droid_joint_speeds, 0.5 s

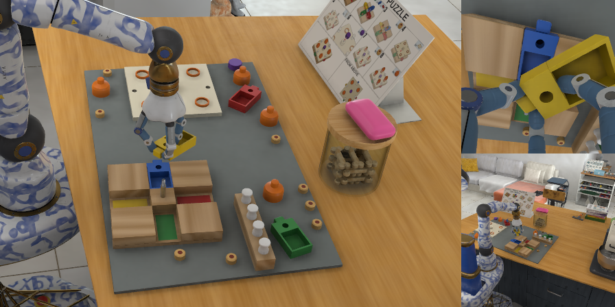R joints -9 -8 -26 116 -8 70 12, 355 -126 129, 0 -8 -100, 90 -44 4, 33, tips 0 -23 145, 28 15 147, -18 8 145. Torso joints 432. Base. Camera 17 -1304 1152, 30 71 -64, 94 -32 9

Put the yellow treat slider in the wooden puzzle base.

[0.32, -0.51, -0.03, 0.46, -0.28, -0.02, 0.96, 0.87, 0.000, 0.000, 0.000, 0.001, 0.000, -0.002, 0.001, 0.003, -0.002, 0.000, 0.000, 0.000, 0.000]
